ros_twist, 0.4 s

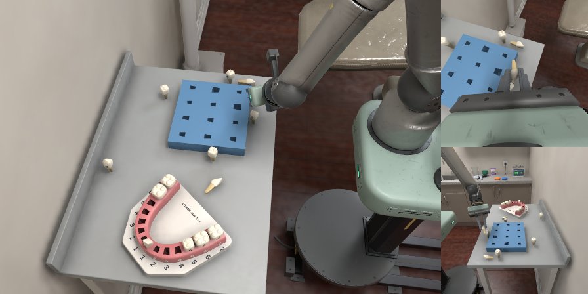R 414 -51 102, 27 -62 -74, -91 -41 1, 17. Base. Camera 428 694 904, 7 -57 -82, -99 -13 0

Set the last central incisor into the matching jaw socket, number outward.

twist: {linear: {x: 0.116, y: 0.207, z: 0.026}, angular: {x: 0.58, y: 0.36, z: 0.03}}
gripper: {position: 0.014}
cmd_vel: {linear: {x: 0.000, y: 0.000}, angular: {z: 0.000}}
